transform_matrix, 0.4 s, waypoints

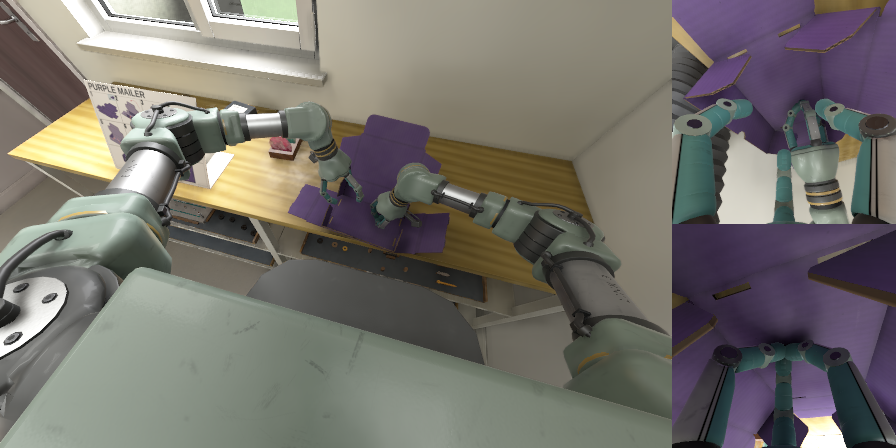R 520 -19 13, 11 23 -97, -58 80 12, 0, tips 0 -6 141, 4 6 142, -8 4 144. L 511 93 123, -4 -40 -91, 100 1 -5, 74, tips 0 45 147, 39 -23 147, -39 -22 147. Base. Head 15 59. Camera 88 17 660, 49 13 -86, 26 -97 0
right matrix: -0.806 -0.581 0.111 0.520 -0.549 0.804 0.227 -0.019 -0.221 0.122 -0.968 0.013; gripper: 0.000; thumb: 0.000 -0.006 0.141; index: 0.004 0.006 0.142; middle: -0.008 0.004 0.144
left matrix: -0.030 0.999 -0.037 0.511 0.915 0.012 -0.403 0.093 -0.402 -0.046 -0.914 0.123; gripper: 0.074; thumb: 0.000 0.045 0.147; index: 0.039 -0.023 0.147; middle: -0.039 -0.022 0.147
base: 0.000 0.000 0.000
head: 0.262 1.032

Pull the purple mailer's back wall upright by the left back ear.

right matrix: -0.811 -0.576 0.102 0.514 -0.543 0.807 0.231 -0.016 -0.215 0.133 -0.968 -0.002; thumb: 0.000 -0.008 0.143; index: 0.003 0.002 0.142; middle: -0.002 0.001 0.141
left matrix: -0.317 0.948 -0.021 0.530 0.908 0.296 -0.298 0.107 -0.276 -0.113 -0.954 0.123; thumb: 0.000 0.046 0.147
head: 0.259 1.032
